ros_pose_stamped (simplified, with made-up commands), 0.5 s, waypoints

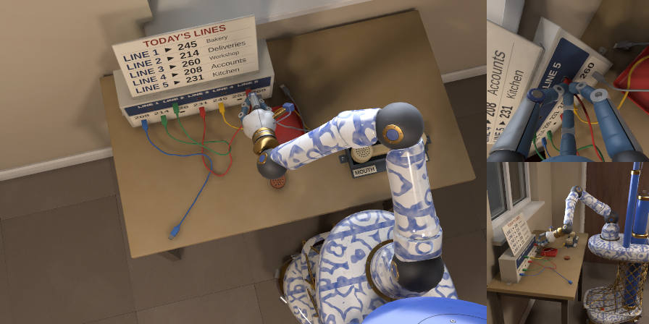R 584 254 133, 87 -1 -49, -49 0 -87, 0, tips 0 -6 147, 8 5 148, -5 4 146. Base. Camera 76 387 1510, 24 -5 -97, -23 -97 -1
pose: {position: {x: 0.5845, y: 0.2544, z: 0.1332}, orientation: {x: -0.609, y: 0.614, z: -0.357, w: 0.354}}
gripper: {position: 0.0000}
thumb: {thumb_x: 0.0000, thumb_y: -0.0065, thumb_z: 0.1468}
index: {index_x: 0.0077, index_y: 0.0055, index_z: 0.1480}
middle: {middle_x: -0.0051, middle_y: 0.0041, middle_z: 0.1455}
base: {forward: 0.0000, left: 0.0000, turn_left: 0.000}

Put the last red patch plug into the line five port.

pose: {position: {x: 0.5969, y: 0.2546, z: 0.1309}, orientation: {x: -0.607, y: 0.613, z: -0.359, w: 0.356}}
thumb: {thumb_x: 0.0000, thumb_y: -0.0046, thumb_z: 0.1452}
index: {index_x: -0.0003, index_y: 0.0000, index_z: 0.1438}
middle: {middle_x: -0.0023, middle_y: 0.0031, middle_z: 0.1445}
base: {forward: 0.0004, left: -0.0001, turn_left: -0.001}
